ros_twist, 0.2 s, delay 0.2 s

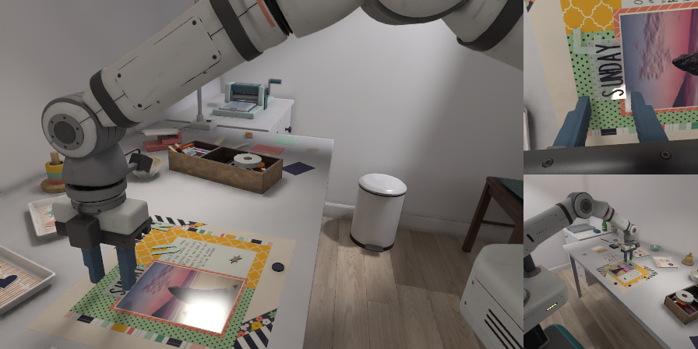R 185 693 772, 0 0 -100, -27 -96 0, 41. Camera -210 505 1106, 92 -4 -39, -3 -100 4

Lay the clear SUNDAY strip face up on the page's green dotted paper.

twist: {linear: {x: -0.015, y: -0.075, z: 0.161}, angular: {x: 0.00, y: 0.00, z: 0.00}}
gripper: {position: 0.041}
